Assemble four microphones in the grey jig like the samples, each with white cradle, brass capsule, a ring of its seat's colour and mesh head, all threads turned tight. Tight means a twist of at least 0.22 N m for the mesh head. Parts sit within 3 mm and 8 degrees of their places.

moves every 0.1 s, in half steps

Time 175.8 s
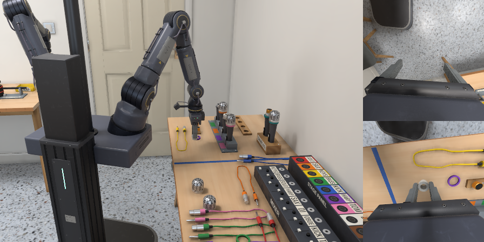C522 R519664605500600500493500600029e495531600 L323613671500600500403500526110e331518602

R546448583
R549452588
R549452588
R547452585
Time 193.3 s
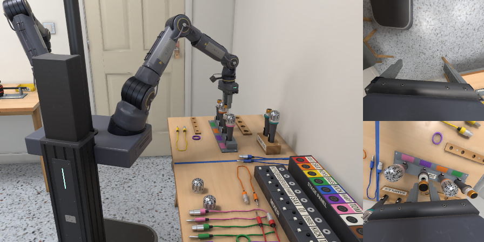C522 R560638630500600500455500589025e499537606 L323612671500600500403500526110e331518602

R499534498
R499536498
R499530498
R500520498
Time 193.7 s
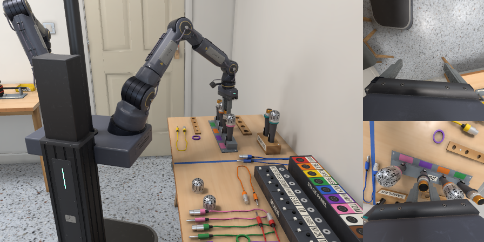C522 R560645630500600500455500589025e501540608 L323612671500600500403500526110e331519602

R499510498
hold
hold
R500502498500500500516
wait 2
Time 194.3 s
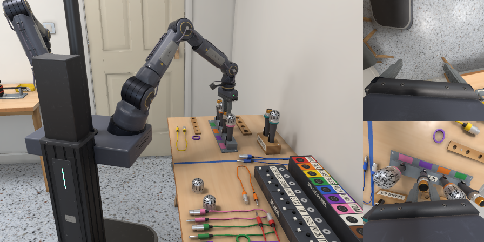C522 R560646630500600501455499589025e501540608 L323613671500600500403500526110e331518602

hold
hold
hold
hold
hold
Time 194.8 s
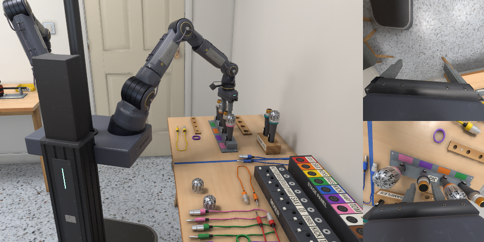C522 R560647630500600500455499589041e501541608 L323612671500600500403500526110e331519602

R499480498500500500517
R496464499
R486452499500498500500
R471456501500496500500
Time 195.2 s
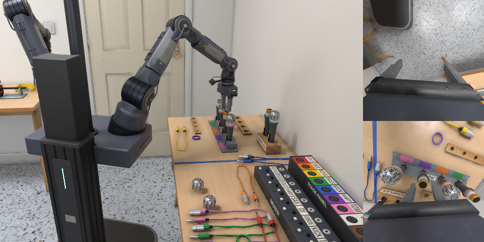C522 R558640630500600500454500589045e499537606 L323612671500600500403500526110e331519602

R451494500
R430542502500496500500e472492512
R419570503
R415576504500496500500
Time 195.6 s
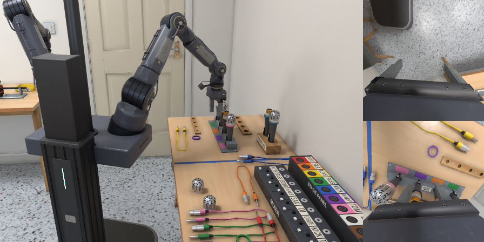C522 R544648631500600500452500588058e493534607 L323613671500600500403500526110e331519602

R418574501500496500500
R418574501500496500500
R419574501500496500500
R427570503500496500500
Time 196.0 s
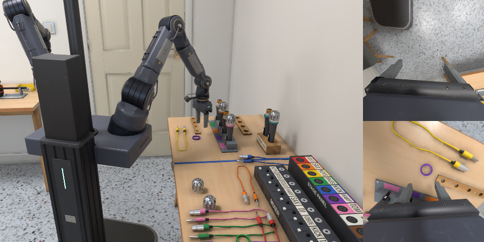C522 R527664631500600500449500586058e491537612 L323613671500600500403500526110e331519602

R451558500
R476542498
R492522498
hold
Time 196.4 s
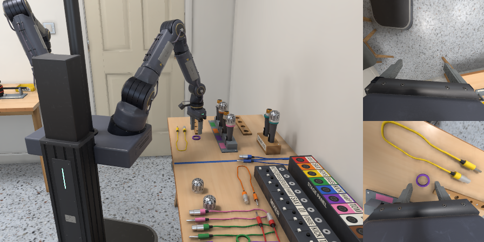C522 R522672631500600500449500586058e492542617 L323613671500600500403500526110e331519602

hold
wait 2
R500506498
R501516496
R501530496
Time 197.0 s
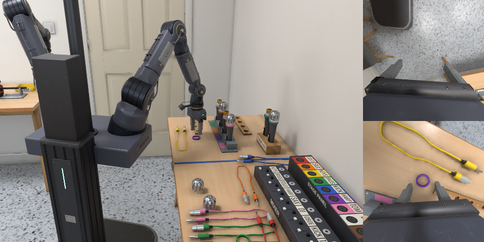C522 R522674631500600500449500586058e493543617 L323613671500600500403500526110e331519602

R501538496
R499534498
R499524498
R500512498
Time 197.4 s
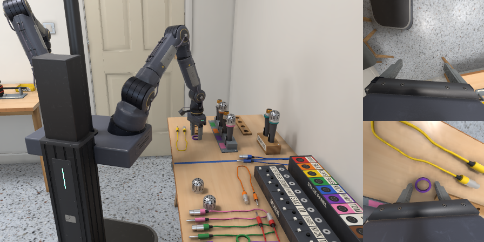C522 R522680631500600500449500586058e497548620 L323613671500600500403500526110e331519602

hold
R500498500
R498498500500498500473
hold
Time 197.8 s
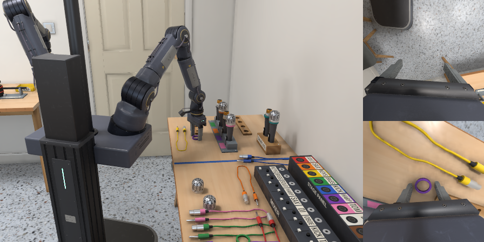C522 R522681631500600500448500586057e497549620 L323613671500600500403500526110e331519602

hold
hold
hold
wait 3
R500482498
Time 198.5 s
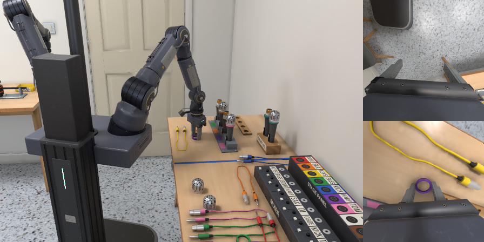C522 R522681631500600500448500586042e497549620 L323613671500600500403500526110e331519602

R500462498
R504432499
R509408498
R523394497
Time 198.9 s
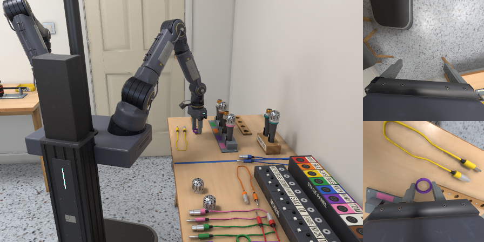C522 R523668631500600500448500586042e492540615 L323613671500600500403500526110e331519602

R540396495e469450458
R563408497e488468464
R579422496e507484473
R592432495e521498480
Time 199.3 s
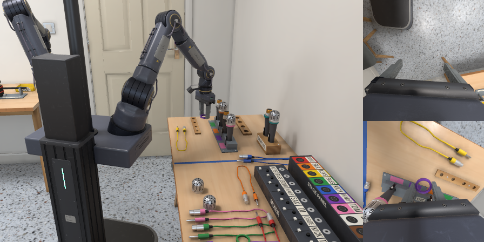C522 R534649631500600500448500586042e489532607 L323613671500600500403500526110e331519602

R598438495e530506489
R598444495e534514494
R590454495e535520500
R569474496
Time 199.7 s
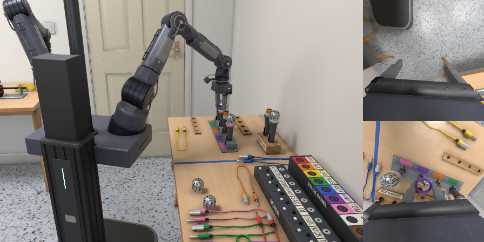C522 R554637630500600500448500585042e495534605 L323613671500600500403500526110e331519602

R542496496
R519504498
hold
hold
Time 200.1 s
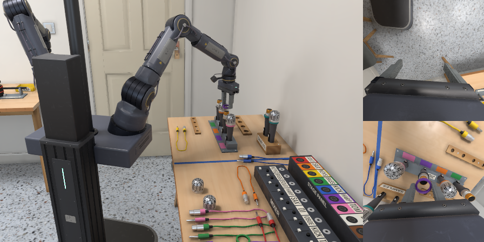C522 R560637630500600500448500586042e498537606 L323612671500600500403500526110e331519602

hold
hold
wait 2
R499512498
R497526497
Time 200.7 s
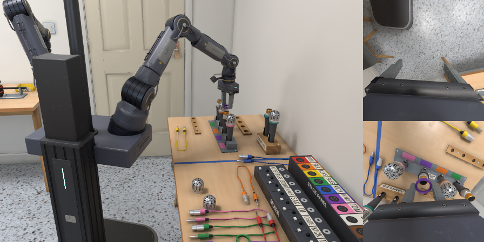C522 R560638630500600500448500586042e498537606 L323612671500600500403500526110e331519602

R497540497
R499546498
R500546498
R500540498
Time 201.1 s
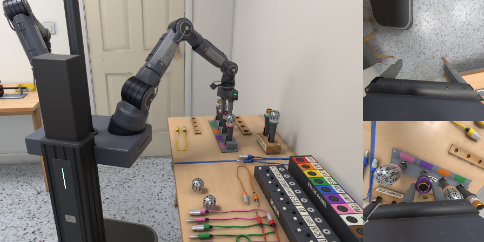C522 R560647630500600500448500586042e501541609 L323612671500600500403500526110e331519602

R499532498
R499522498
R498510500
hold
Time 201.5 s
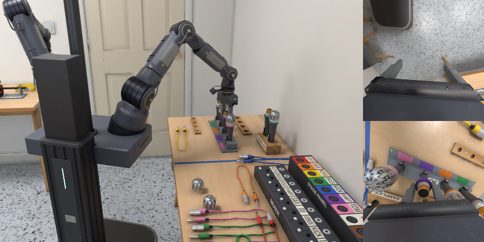C522 R560652630500600500448500586042e503543610 L323612671500600500403500526110e331519602

hold
R499502498502500500516
hold
hold
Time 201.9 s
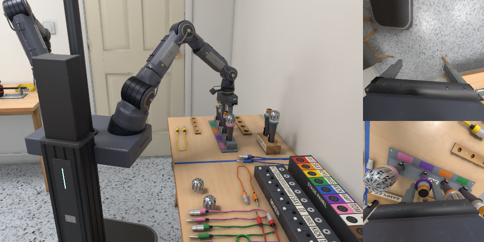C522 R559652630500600500448500586046e503543610 L323613671500600500403500526110e331519602

hold
R500498498
hold
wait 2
R500482500500504500500
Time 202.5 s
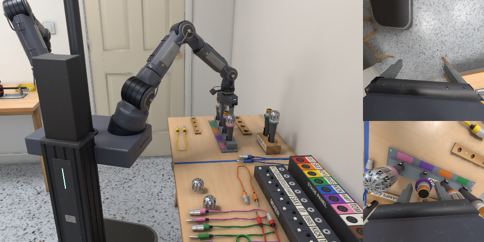C522 R560652630500600501448500586058e503543610 L323612671500600500403500526110e331519602

R500460498500508500500
R499430496500516500500
R497408487500524500500
R497408462500530500500e464454469
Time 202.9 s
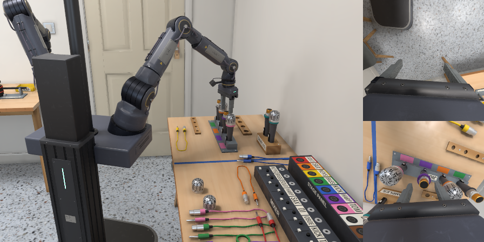C522 R560639629500600501458500591058e499537606 L323612671500600500403500526110e331519602

R494426433500530500500
R493462408500530502500
R493494391500530502500
R495518386498532500500
